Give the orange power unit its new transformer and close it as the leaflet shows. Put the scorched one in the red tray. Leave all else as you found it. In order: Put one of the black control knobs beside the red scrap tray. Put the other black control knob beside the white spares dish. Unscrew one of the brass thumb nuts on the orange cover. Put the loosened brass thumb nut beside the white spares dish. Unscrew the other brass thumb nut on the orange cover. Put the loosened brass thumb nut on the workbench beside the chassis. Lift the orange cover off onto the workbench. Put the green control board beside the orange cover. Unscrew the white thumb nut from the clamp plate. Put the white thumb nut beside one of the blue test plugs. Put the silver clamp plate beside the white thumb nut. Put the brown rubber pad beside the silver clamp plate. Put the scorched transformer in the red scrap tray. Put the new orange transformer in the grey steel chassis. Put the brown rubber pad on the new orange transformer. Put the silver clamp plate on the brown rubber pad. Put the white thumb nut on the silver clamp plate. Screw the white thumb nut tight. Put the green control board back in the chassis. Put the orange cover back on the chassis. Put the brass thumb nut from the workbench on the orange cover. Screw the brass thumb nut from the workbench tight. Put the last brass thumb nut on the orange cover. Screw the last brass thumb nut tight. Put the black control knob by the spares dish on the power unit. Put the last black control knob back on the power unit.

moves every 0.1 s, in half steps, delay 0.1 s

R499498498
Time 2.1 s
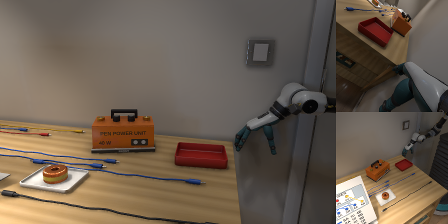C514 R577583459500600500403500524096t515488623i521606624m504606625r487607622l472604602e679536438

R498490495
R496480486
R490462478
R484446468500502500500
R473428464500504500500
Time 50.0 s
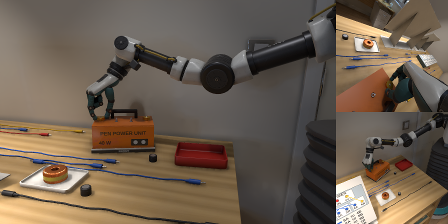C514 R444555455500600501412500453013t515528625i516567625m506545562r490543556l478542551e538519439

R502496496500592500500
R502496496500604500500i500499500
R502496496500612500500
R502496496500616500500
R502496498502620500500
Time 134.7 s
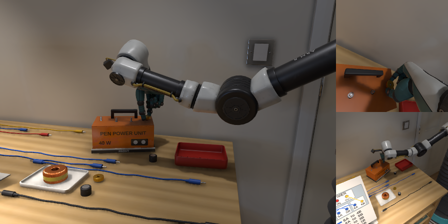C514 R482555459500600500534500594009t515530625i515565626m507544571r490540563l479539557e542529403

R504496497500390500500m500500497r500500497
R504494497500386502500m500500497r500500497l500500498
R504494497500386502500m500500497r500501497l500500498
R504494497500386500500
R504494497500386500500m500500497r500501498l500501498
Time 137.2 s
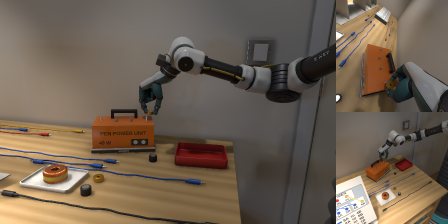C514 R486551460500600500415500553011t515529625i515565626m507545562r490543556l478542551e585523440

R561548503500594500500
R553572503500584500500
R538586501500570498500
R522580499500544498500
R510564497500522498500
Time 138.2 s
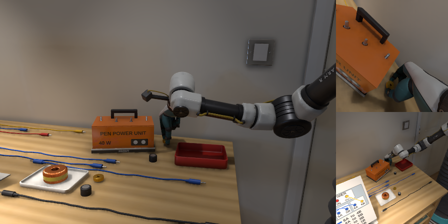C514 R499577461500600500473500596011t515529625i515565626m507545562r490543556l478542551e585544423

hold
hold
Rt501510497i502490497
Rt500503499i500497499
Rt500499500i500501500
Rt500497500i500503500
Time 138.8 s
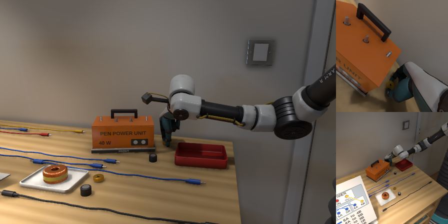C514 R499578461500600500473500596011t514529625i515565626m507545562r490543556l478542551e585545423

Rt500495500i500505500
Rt500494500i500505500m500499505r500500503l501498502
Rt501497500m500498507r500499504l501497503
Rm499499508r500498507l500498505
Rt500501500m499500506r500499504
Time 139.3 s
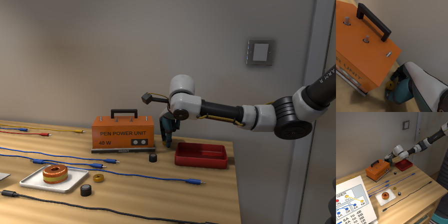C514 R499578461500600500473500596019t515523625i515571626m507544567r490542559l479540553e585545423

Rt500501500m500500505r500501503l500500502
Rm500500502r500500502l501500502
Rm500500502r500500502
Rl501500502
Ri500499499r500499501
Rr500499501l500500501
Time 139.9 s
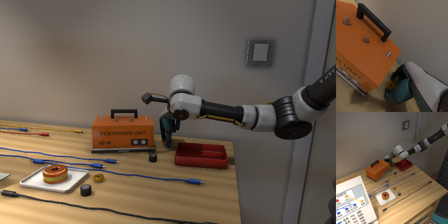C514 R499578461500600500473500596018t515524625i515571625m506543574r490541565l479539559e585545423

Ri500499500r500499501l500500501
R502488498
R502476498
R500464498i500499500
R500460498
R502466500
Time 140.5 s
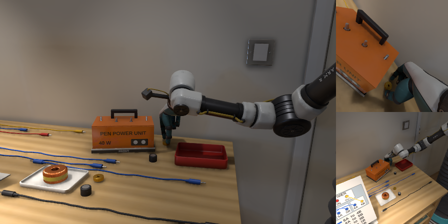C514 R499574461500600500473500596018t515524625i515570625m506543574r490540566l479539560e585544424

R502480498
hold
hold
hold
R500480498
R500456498500502500500
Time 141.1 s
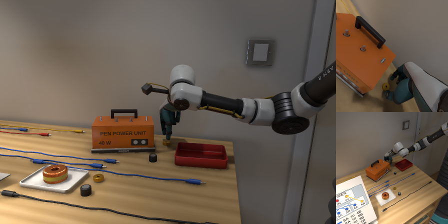C514 R499571461500600500473500596018t515524625i515570625m506543574r490540566l479539560e584542425

R496420499500504500500
R490392497500506500500
R471378496500508500500
R449384493500510500500
R412422490500510500500
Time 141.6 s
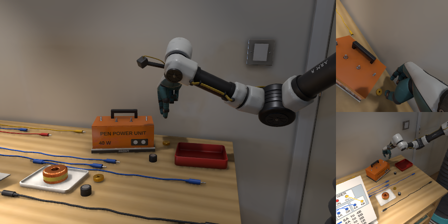C514 R495550461499600500477500597018t515524625i515570625m506543574r490540566l479539560e576537427

R383464486500508498500
R376492483500508498500
R384498482502506500500
R411502486502506502500
R438506491
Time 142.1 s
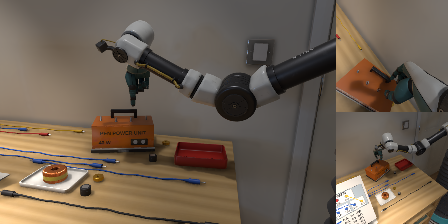C514 R468543458501600499484501599018t515524625i515570625m506543574r490540566l479539560e542528406

R467506495502502502500
R487504496
R498500498
hold
hold
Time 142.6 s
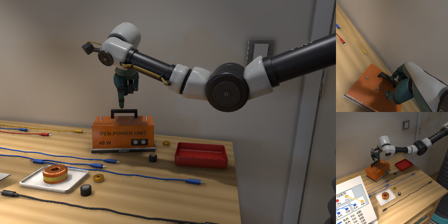C514 R462544457500600499486500599018t515524625i515570625m506543574r490540566l479539560e535521400

Ri500501500
Rt500492501i500511500m500502506r500500502
Rt499471500i500532496m498515526r499503517l500499508
Rt499454492i503547488m497550540r496528543l498509531
Rt498454483i506541485m498571528r494568543l494545544
Rt500469483i505528485m500565507r496583518l489581518
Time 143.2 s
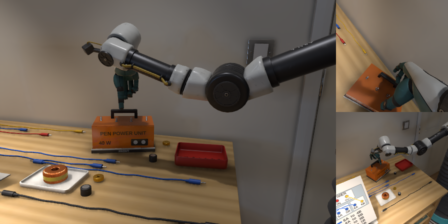C514 R461544457500600500485500599090t514487622i517611619m503574612r488554601l479541583e535521400

Rm501536494r501555497l492571494
Rt502494494m500518493r503521493l498536482
Rt501497497m500508496r502510494l501510490
R504500497t501503503i500495504m500498503r501502501l502502498
R504518499m500496504l501500500
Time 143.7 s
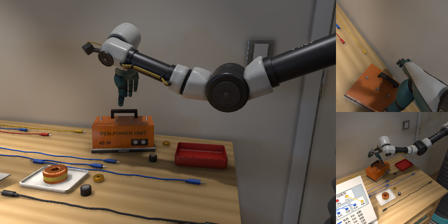C514 R461544457500600500486500599096t515464607i521630607m504630608r487627607l470621588e535521400

R504538499500502500500t500504504i500495504m500496504r500497503
R504556499t500502501i500499500m501500500
R504558497t500505503i500498501m500499500
R504554497t500501500i501501500
R504546497t500502501i500499501m500498501
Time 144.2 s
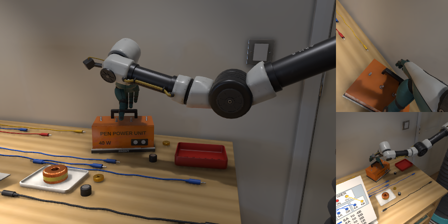C514 R462556457500600499486501599096t515470612i521624611m504625612r487625609l471620589e537525400

R502534498t500504502i500498501m500498501
R502522498t500506503i500496502m500498501
R502508498t500505503m500498501
Rt500500501i500500501m500500501r500495504l501496504
Rt500499500i500501500
